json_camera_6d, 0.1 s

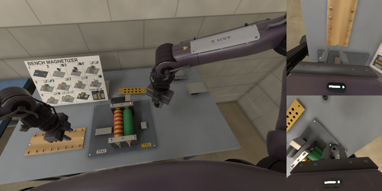R 72 45 591, 0 58 81, 86 42 -30, 26. L -360 188 566, 0 59 81, -14 -80 58, 33. Base. Camera 1511, 0 -59 -81
{"right": {"position": [0.072, 0.045, 0.591], "rotation": [0.513, -0.699, 0.499, 0.859, 0.418, -0.298], "gripper": 0.026}, "left": {"position": [-0.360, 0.188, 0.566], "rotation": [-0.991, 0.111, -0.080, -0.137, -0.803, 0.580], "gripper": 0.033}, "base": [0.000, 0.000, 0.000]}

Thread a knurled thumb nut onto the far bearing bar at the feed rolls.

{"right": {"position": [0.041, 0.069, 0.556], "rotation": [0.372, -0.750, 0.546, 0.928, 0.301, -0.219], "gripper": 0.023}, "left": {"position": [-0.360, 0.188, 0.566], "rotation": [-0.991, 0.111, -0.081, -0.137, -0.803, 0.580], "gripper": 0.033}, "base": [0.000, 0.000, 0.000]}
